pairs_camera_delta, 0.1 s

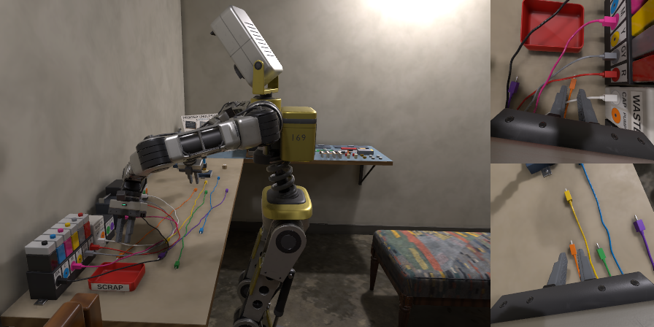R -249 85 1701, 7 77 63, 98 5 -17, 21. L -391 241 1115, -10 98 -17, -97 -6 23, 21. Base. Camera 579, 1 -97 -26

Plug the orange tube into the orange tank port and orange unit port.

R: position x=+3 y=+5 z=+8 rotation rx=+0.0 ry=-0.2 rz=+0.0 | L: position x=-1 y=+7 z=-4 rotation rx=+0.1 ry=-0.1 rz=+0.0 | base forward=+0 left=+0 turn_left=+0.0
